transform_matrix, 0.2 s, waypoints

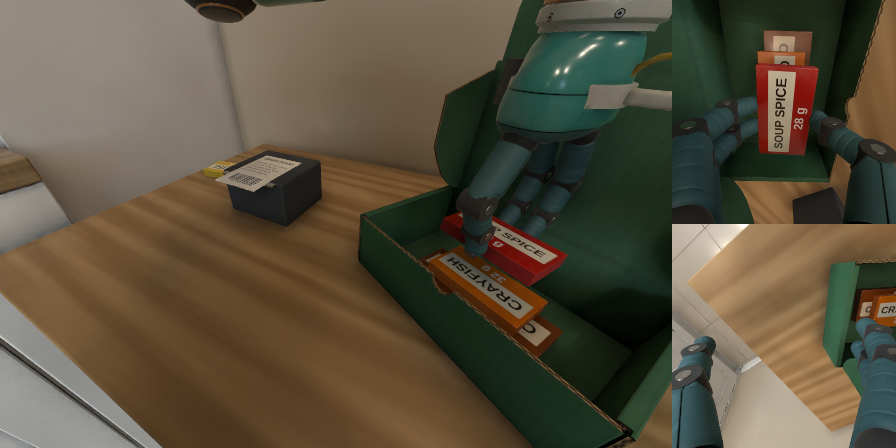R 351 -111 144, 1 4 -100, 23 97 4, 126, tips 0 -75 146, 12 74 147, -12 74 146. L 410 94 99, -1 0 -100, -97 25 1, 44, tips 0 31 145, 12 -30 146, -12 -30 146. Base. Head 46 35. Camera 170 62 240, 57 59 -57, 72 -70 0
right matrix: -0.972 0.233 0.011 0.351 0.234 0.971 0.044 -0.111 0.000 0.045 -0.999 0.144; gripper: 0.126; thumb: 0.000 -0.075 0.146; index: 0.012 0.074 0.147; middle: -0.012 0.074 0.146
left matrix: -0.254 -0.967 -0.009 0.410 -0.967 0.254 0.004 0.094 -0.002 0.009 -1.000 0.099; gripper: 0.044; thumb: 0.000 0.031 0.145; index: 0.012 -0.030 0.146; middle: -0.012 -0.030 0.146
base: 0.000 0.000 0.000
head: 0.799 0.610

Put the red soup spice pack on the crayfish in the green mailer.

right matrix: -0.973 0.232 0.014 0.350 0.233 0.972 0.043 -0.110 -0.004 0.045 -0.999 0.143; thumb: 0.000 -0.076 0.146; index: 0.012 0.074 0.146; middle: -0.012 0.074 0.147
left matrix: -0.248 -0.969 -0.002 0.413 -0.969 0.248 -0.002 0.091 0.003 0.002 -1.000 0.054; gripper: 0.030; thumb: 0.000 0.019 0.142; index: 0.012 -0.021 0.144; middle: -0.012 -0.022 0.145
head: 0.797 0.610
